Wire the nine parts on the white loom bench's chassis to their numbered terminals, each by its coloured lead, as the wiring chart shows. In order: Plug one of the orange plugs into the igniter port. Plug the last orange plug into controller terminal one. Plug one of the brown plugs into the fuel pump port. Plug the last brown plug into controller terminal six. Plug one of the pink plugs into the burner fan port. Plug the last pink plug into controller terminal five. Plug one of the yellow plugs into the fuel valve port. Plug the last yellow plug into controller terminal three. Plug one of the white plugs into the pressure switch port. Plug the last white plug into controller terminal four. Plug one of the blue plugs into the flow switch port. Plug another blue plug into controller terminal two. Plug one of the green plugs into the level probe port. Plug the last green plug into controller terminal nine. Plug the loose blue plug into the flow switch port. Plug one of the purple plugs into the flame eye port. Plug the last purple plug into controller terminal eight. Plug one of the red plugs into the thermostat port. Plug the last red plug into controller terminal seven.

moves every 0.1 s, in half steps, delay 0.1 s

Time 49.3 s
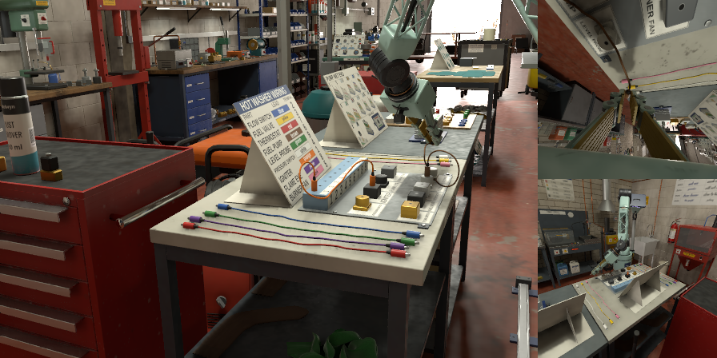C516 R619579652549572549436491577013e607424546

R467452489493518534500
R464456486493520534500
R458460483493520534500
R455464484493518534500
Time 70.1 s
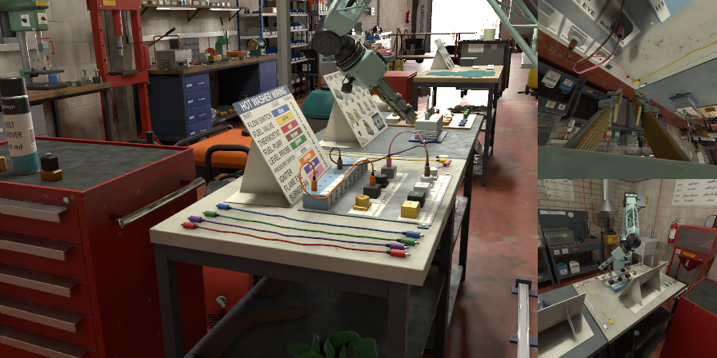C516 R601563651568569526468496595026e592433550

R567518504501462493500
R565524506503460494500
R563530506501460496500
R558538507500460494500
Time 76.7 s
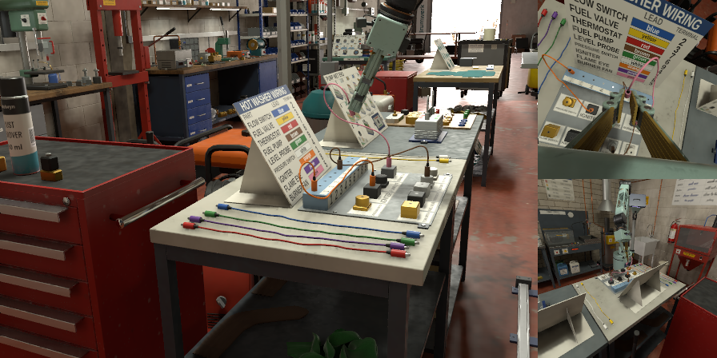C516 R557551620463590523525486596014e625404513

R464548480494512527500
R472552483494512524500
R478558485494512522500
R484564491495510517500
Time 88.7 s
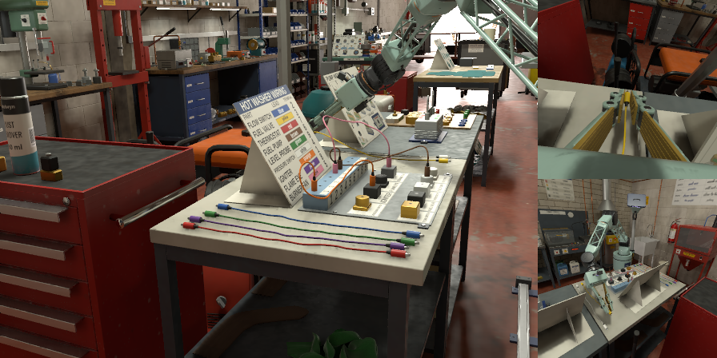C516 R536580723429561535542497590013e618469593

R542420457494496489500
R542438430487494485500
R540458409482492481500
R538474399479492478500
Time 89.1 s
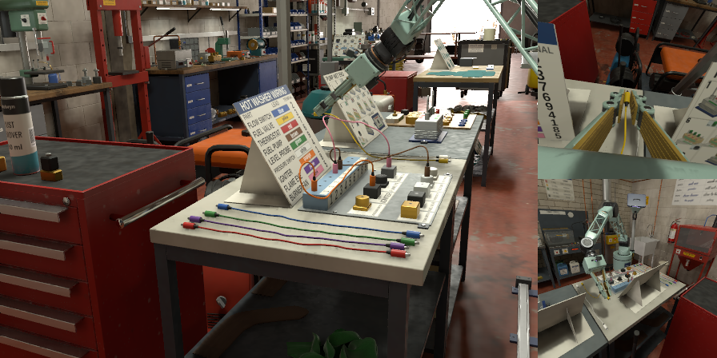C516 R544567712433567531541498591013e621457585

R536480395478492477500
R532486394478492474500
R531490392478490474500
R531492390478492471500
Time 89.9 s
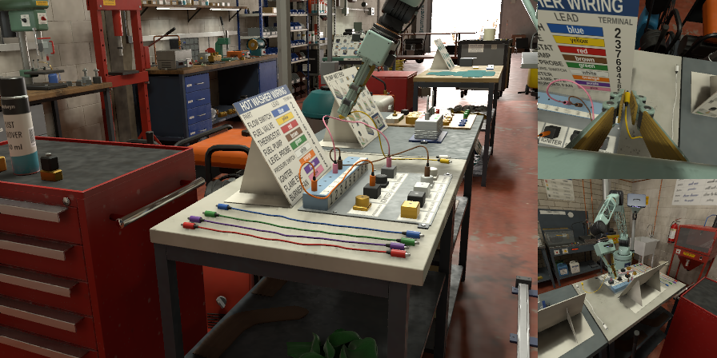C516 R559561665459591507535508593013e621429558

R529500391483494465500
R529500391484494464500
R529502391486492462500
R529504391487492461500
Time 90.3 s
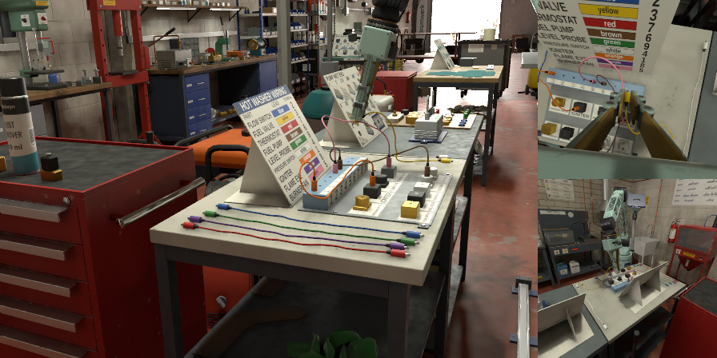C516 R566561642480598499533508594013e617422545

R529504391490492461500
R529504391491492459500
R529506394491490459500
R528508395494490459500
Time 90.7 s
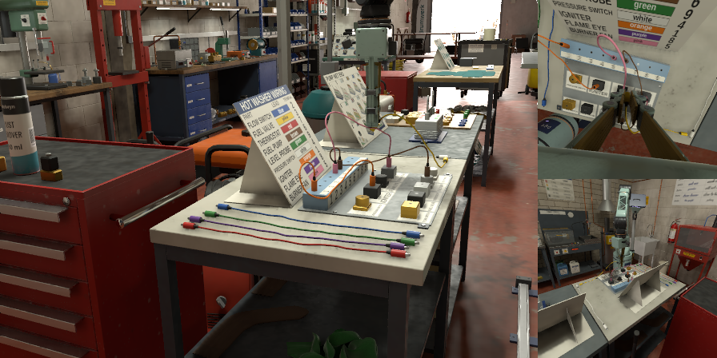C516 R572562620506600495529503596013e611416533

R528510398494488459500
R527512400497486459500
R526514404497486459500
R524516408497486462500
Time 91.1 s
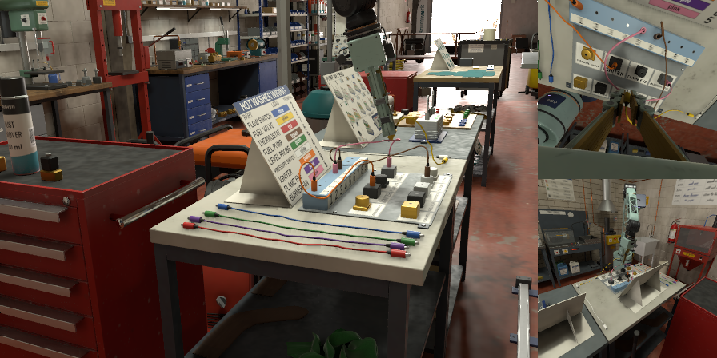C516 R578564599533594497520496598013e604413524

R523522413497484465500
R522528417496484469500
R521534421493486472500
R517542437492490476500
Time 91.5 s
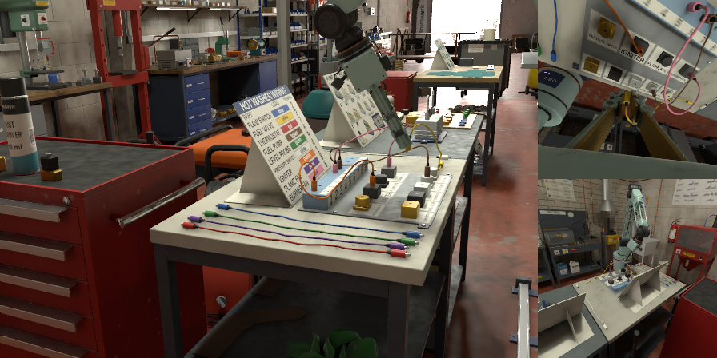C516 R583570581553585501507494600013e594414518

R513548453489492479500
R509554470488496486500
R502554486491500492500
R501548496
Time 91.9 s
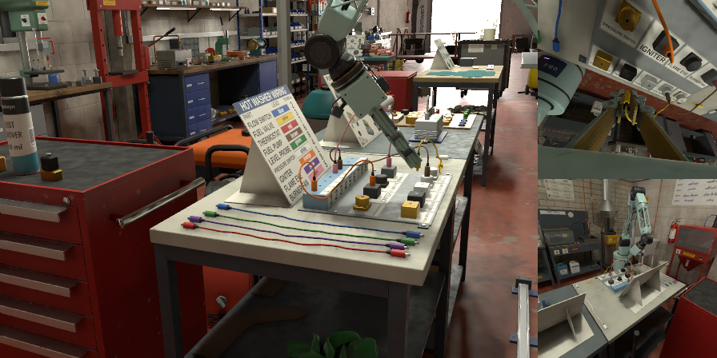C516 R585580574562578498503499600013e584421524

R499538499
R500524500
R500512500
R501504499
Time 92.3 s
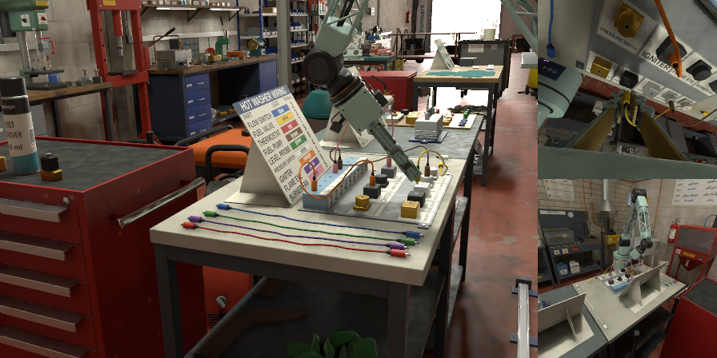C516 R585586574562578498504500600013e581424527

hold
hold
hold
hold
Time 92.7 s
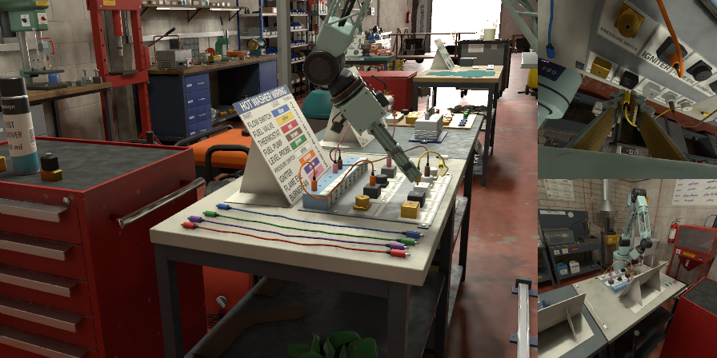C516 R585586574562579498503500600013e581424527

hold
R499510501500500497500
R497520500498500496500
R497524500498500496500
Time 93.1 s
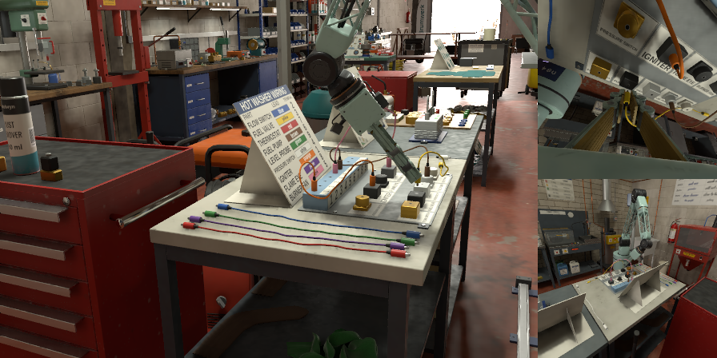C516 R585588574563578497504500600013e579426528

R500518500
R500516500
R500514500
R500514500
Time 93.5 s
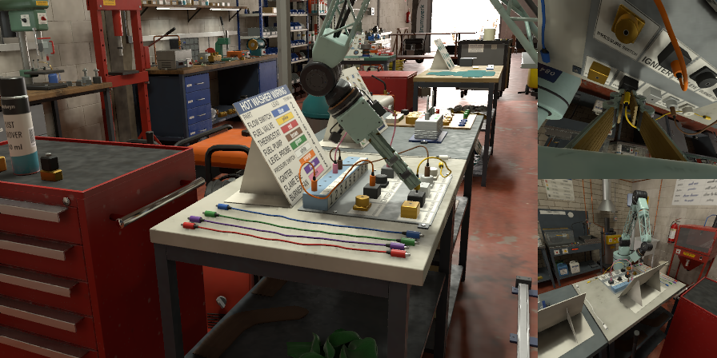C516 R584592574564577497504501600013e577428530

R500514500
R500518500
R501520499
hold
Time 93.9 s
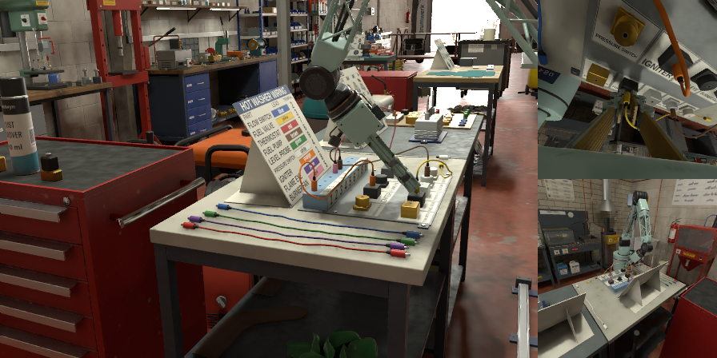C516 R584594574564577497504500600013e575430532

hold
hold
R500508500500500503500
R500506500
R500500500
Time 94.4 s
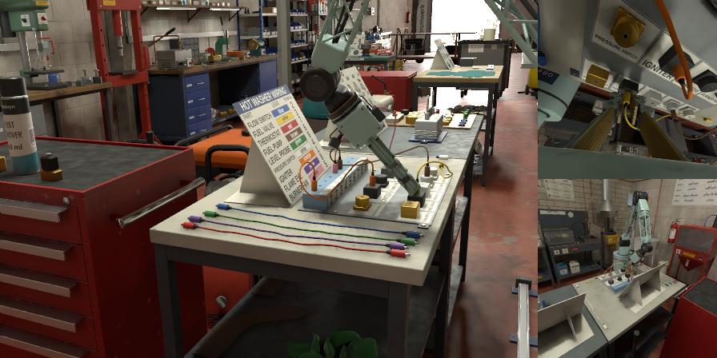C516 R585594574564577498503500600013e575430532

R500498500
hold
hold
hold
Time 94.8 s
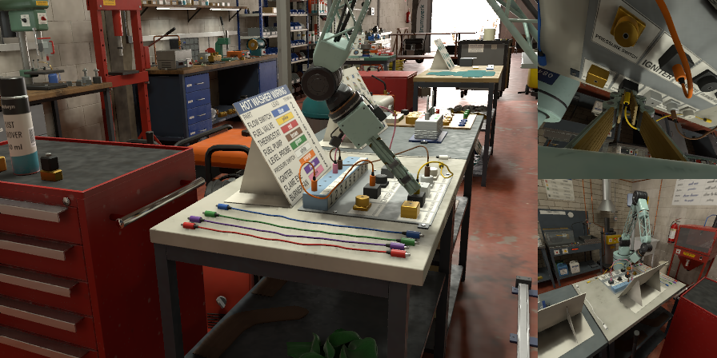C516 R585594574563577498503500600013e576429531

R499498501500500500513
R499500501
hold
R497498500
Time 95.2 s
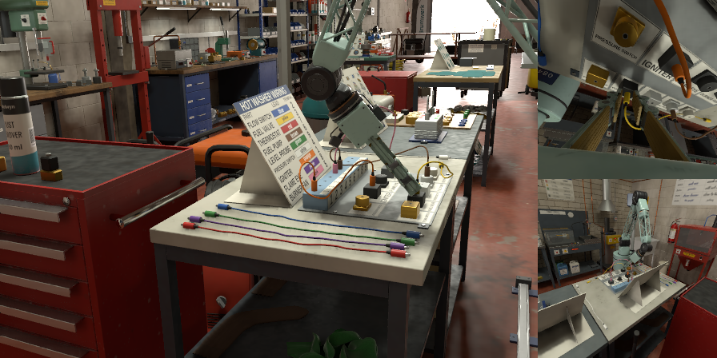C516 R584594574563577498503500600027e576429531

R484480499
R470458500
R456438501
R451430504
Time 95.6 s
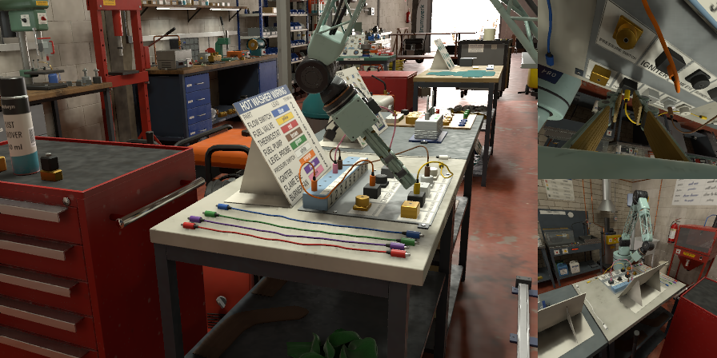C516 R580588574563578498503500600027e576427529

R448424507500496497500
R451422509500492497500
R454420515501488496500
R463418523501482496500
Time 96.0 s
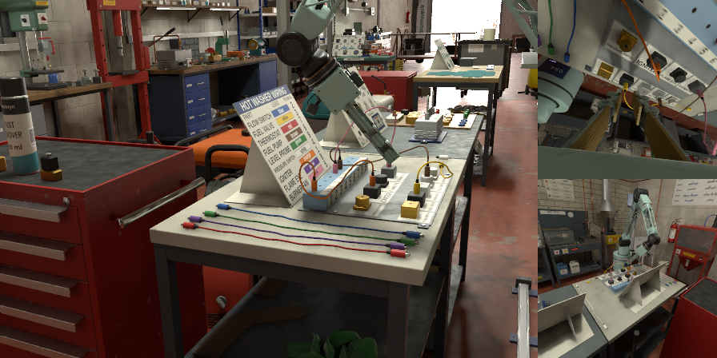C516 R569572576563578501499500600027e578423521

R475416534503476494500
R491418546503472494500
R508426559504470493500
R531436569504470493500
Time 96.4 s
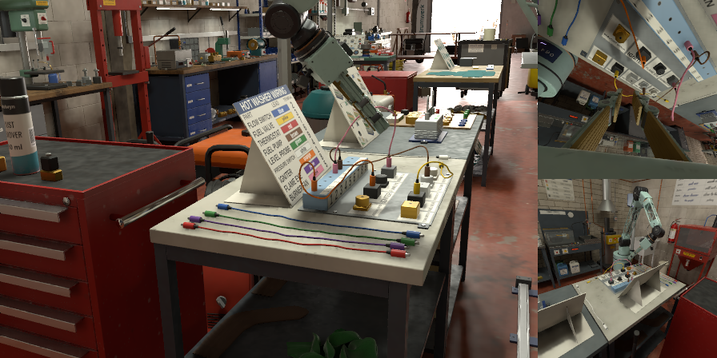C516 R566553586564576515479499598027e584417513

R550450576504468493500
R564462578507468493500
R574476579507466493500
R580484579508464494500
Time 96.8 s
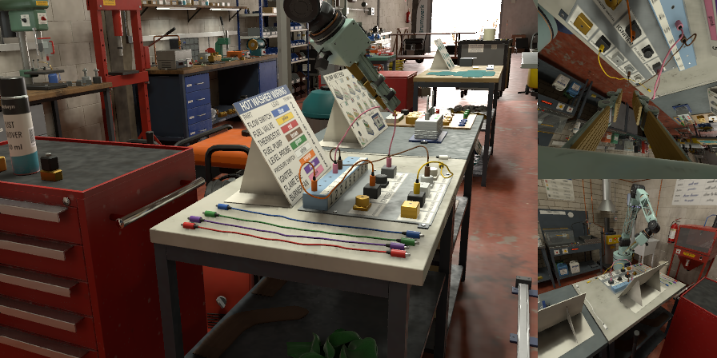C516 R578544602562573530458498591027e594412511

R584492577508464494500
R585496576508464494500
R587504577507462493500
R588510575507462495500
